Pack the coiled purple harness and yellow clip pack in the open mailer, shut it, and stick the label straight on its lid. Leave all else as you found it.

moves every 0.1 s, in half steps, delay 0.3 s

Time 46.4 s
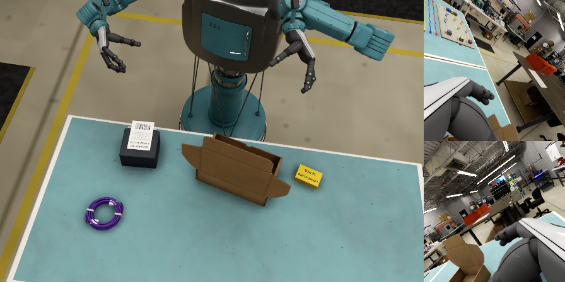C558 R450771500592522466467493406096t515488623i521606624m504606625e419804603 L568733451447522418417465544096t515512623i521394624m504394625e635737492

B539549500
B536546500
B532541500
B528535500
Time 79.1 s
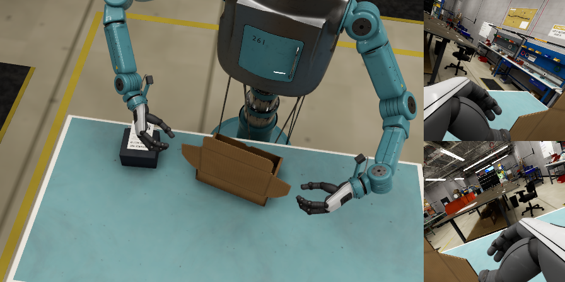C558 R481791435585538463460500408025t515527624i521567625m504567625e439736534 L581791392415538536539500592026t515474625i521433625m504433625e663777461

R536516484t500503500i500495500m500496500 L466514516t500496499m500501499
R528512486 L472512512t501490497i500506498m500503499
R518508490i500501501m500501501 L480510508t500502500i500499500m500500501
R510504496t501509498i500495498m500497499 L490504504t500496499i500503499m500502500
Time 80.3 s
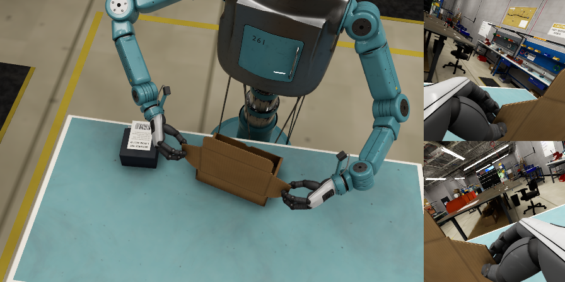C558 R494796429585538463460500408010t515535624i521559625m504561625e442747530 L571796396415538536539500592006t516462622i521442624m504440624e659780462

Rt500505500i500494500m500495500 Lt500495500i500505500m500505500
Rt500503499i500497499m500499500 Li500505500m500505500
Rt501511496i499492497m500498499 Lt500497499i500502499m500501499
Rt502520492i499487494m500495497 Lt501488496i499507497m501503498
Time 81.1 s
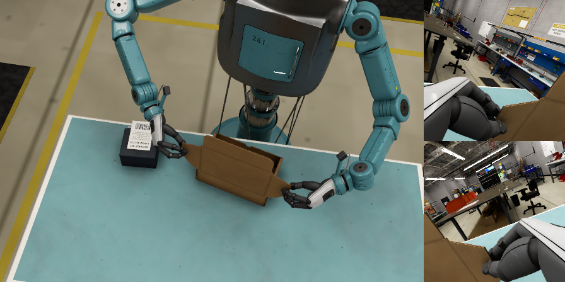C558 R494796430585538463460500408000t515539625i521551626m504553625e442747530 L571796396415538537539500592000t515461625i521447625m504446625e659780462

Rt502523490i497486493
Lt503480492
hold
R498502500
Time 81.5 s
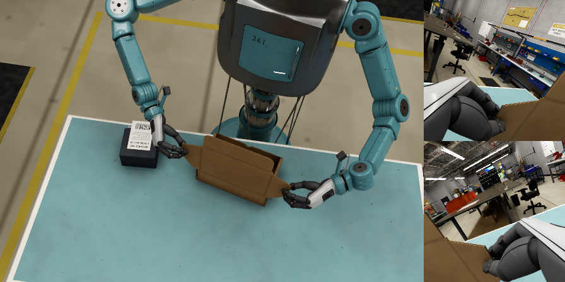C558 R494796429585538463460500408000t515541624i521553626m505554625e442747530 L571796396415538536539500592000t515459623i520447625m504446625e659780462

Le516480488
Le528462478
Le530456476
Le524458476
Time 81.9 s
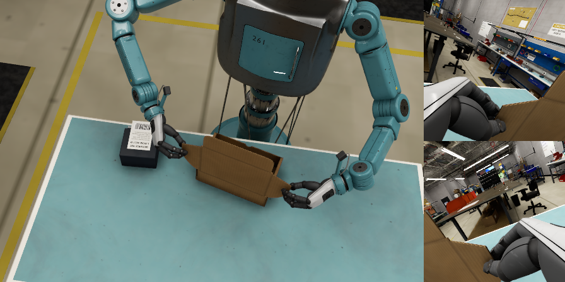C558 R494796429585538463460500408000t514541624i518553625m504554625e442747530 L571796396415538536539500592000t515460624i520447625m504447625e659780462

Le520458476
Le516460478
Le512464480
Le510466480
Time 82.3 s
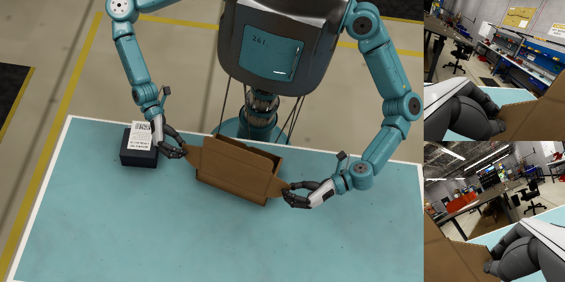C558 R494796429585538463460500408000t514541624i518553626m504554625e442747530 L571796396415538536539500592000t515460624i520447625m504447625e665772458

Ri502484493 Le506474484
Re498490494
Re498480486
R500500500e498474482
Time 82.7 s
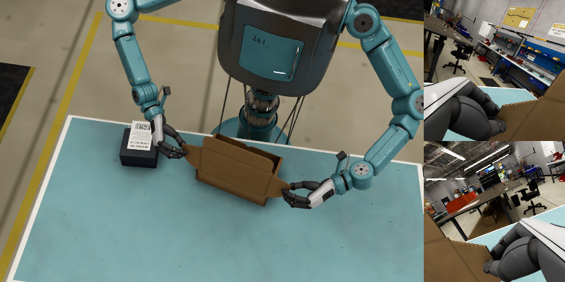C558 R494796429585538463460500408000t514541624i518553626m504554625e442747530 L571796396415538536539500592000t515460624i520447625m504447625e668764454

Re500472480
Re500470478
Re502472474
R500500502498504498500e500484488 L500500502500496500500
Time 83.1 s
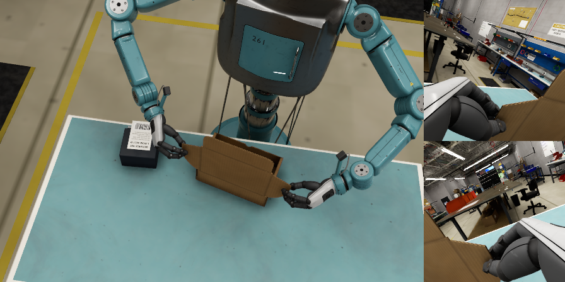C558 R494796429585538463460500408000t515541624i521553626m504554625e442744527 L571796396415538536539500592000t515460624i520447625m504447625e668763453

R502500504500510498500 L502500506500492500500
R506498508500516500500 L502502512500486500500
R510498514498520500500 L504500516500478500500
R514498516498524500500e498510516 L504500520500474500500
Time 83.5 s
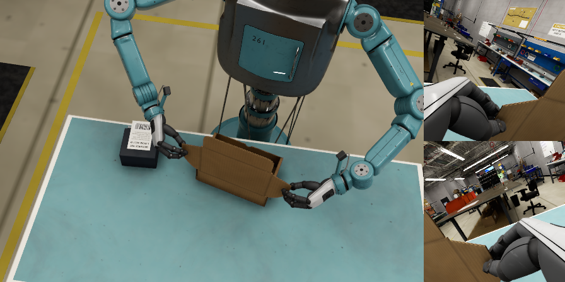C558 R494796429585537462459500409000t515541624i521553626m504554625e442738524 L571796396414538535538500592000t515460624i520447625m504447625e669763453

R518500516500532500500e500502502 L502500524500468500500
R520502518502536500500 L498500526500464502500
R526502518500538500500 L496500530500462502500
R530500516500538500500 L494500532502462502500
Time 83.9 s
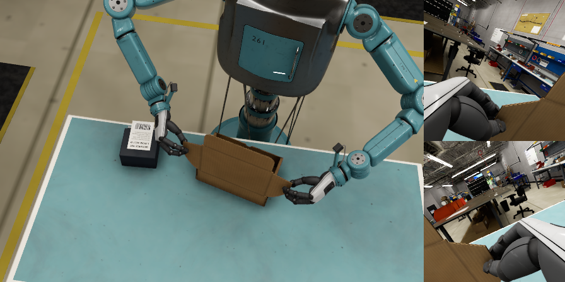C558 R495796431578537450447499415000t515541624i521553626m504554625e441741528 L572796398410538522524500597000t515460624i520448625m504447625e674760456

R534500514500538500500 L490500534502462500500
R534500510500538500500 L486500534500464500500e484528500
R536500508498536498500 L482500532500464500500
R538500506498536498500 L478500530500464502500
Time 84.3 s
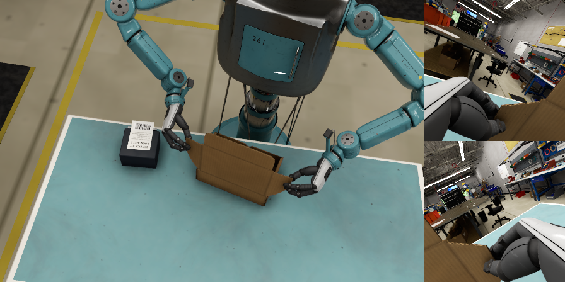C558 R497796435561538431425500434000t514542624i521553626m504555625e442742525 L572796402407537496496501600000t514459624i520447625m504446625e677753455

R540500502498538500500 L476500528502462502500
R540502498500538500500 L474502528502462500500
R540502494500538498500e568572454 L470502526500462500500
R540502492498538498500e574582469 L468502526500464500500
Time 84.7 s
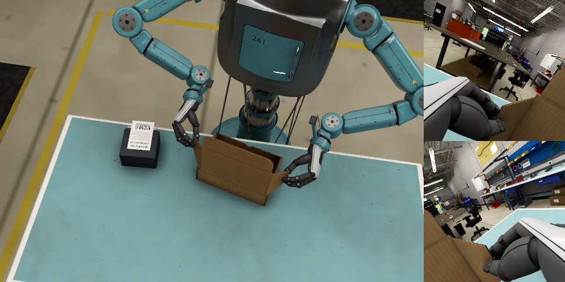C558 R502796437540538416410500457000t515542624i521554626m504554625e448751516 L570796408412537471469501595000t515460624i520447625m504447625e673760455

R538506494496534500500e578580479 L470506526500466502500
R538512498494530500500e576570487 L474512526498470504500
R534520508488520498500e562562502 L484520530494480508500
R528530518482510498500e544558522 L494530534490492514500
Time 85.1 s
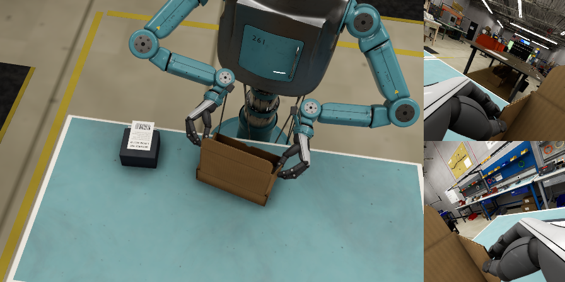C558 R508796437514538409401500484000t516541624i521554626m504553624e462765507 L566796412424537447443501582000t516460624i520447625m504448624e659773454

R524540524478502500500e532554536 L502540534486500516500
R520546524476498500500e526548544 L504546532486502516500
R518552522476496500500e526544548 L504552528486504518500
R514556520476496498500e526542548 L504556524486504518500
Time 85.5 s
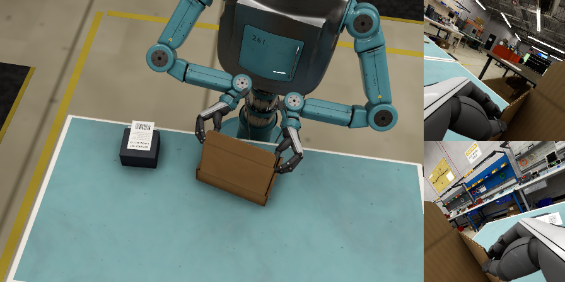C558 R513799440498531405400499502000t516541624i521555626m504554625e474778507 L565799417432530433430501572000t516461624i520447625m504447625e649782458

R510556516478494498500e526538546 L504558518486504516500
R506554512480494500500e526532542 L504554512488504516500t503478491i499512496
R504544506486496500500e522522530 L500542508492504512500e494516522
R504530502492496498500i499485494e516514520 L498530504498504506500
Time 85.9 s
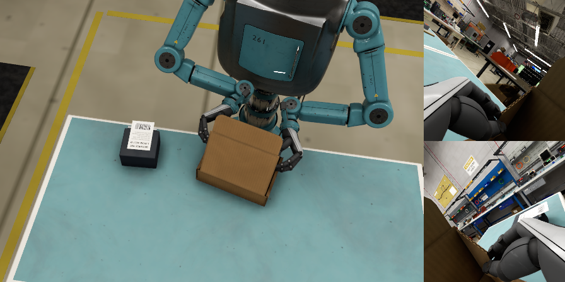C558 R516807446497512401400499503000t515540624i521554626m504554625e480788517 L567807423430512430429501571000t514461624i521447625m504447625e650787465

R504518498 L494518500t505477490
L492510500504504498500
Ri496487494
hold
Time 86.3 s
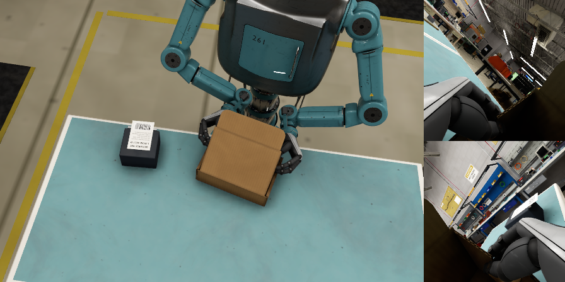C558 R516814448498499400400499502000t514540624i522553625m504555626e484793524 L569814425429498430430501571000t513461624i520448625m504446626e648790469

L494510500504504496500t505483493i500508496m500507496
L494508500t502494498i500503499m500502499
L494506498t500501500i500499500m500499500
Rt505523490i496486494 L494502498i499499500m500498500
L496498498t500501500i499498500m500498500
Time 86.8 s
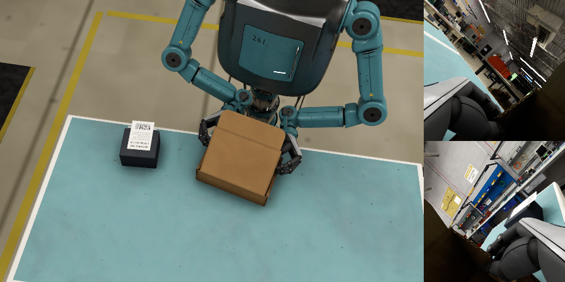C558 R516815448498499400400500502000t514540624i523553625m505555626e484793524 L569814426429498430430501571000t513462624i521448625m504446626e648790469

L498494498t500502500i500498500m500497500
L500492498t501505500i500494500m500494500
L504492504t502507499i501490500m500493499
L510492512500502500500t502505500i501489500
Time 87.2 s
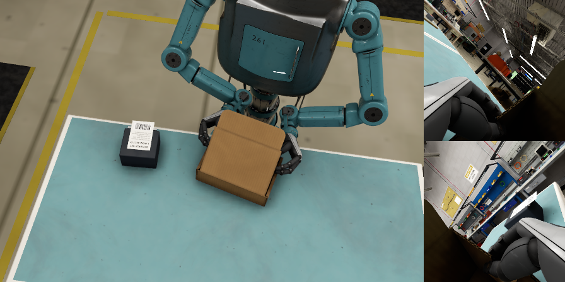C558 R516815448498499400400499502000t514540624i520553625m504555626e484793524 L569814426428499431431500572004t513464625i520446625m504444626e649790469

L520494526500504500500i501495501
L526494534498506500500
L532496532498510498500i500502500
L536494524498516496500
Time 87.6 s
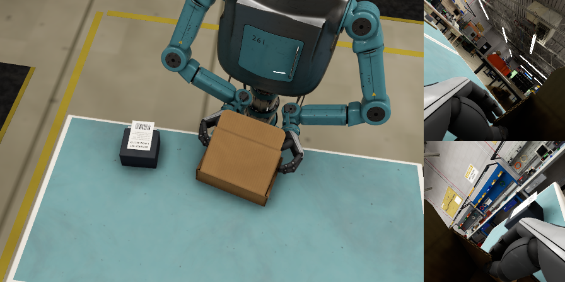C558 R516815448498499400400499502000t514540624i519553625m504555625e484793524 L571812428427500431431500573018t514470624i521436625m504437625e651789469

L538494508500524494500
L540492490502528492500
L536490478502532492500e562430468
L530488474502534490500t500503500i500497500m500497500
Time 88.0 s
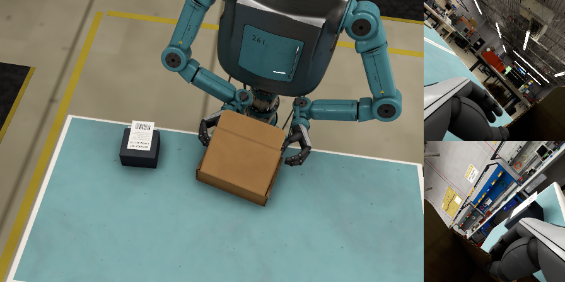C558 R516815448498499400400499502000t514540624i519553625m504555625e484793524 L577811435421501439439502579018t515470625i521437625m504437625e659786471

L520484472502536488500t500508500i500491500m500491500
L510480474502536490500t500513500i500486500m500486500
L502478476502536490500t500517500i500483500m500485500
L498476476502536488500i500487500m500487500
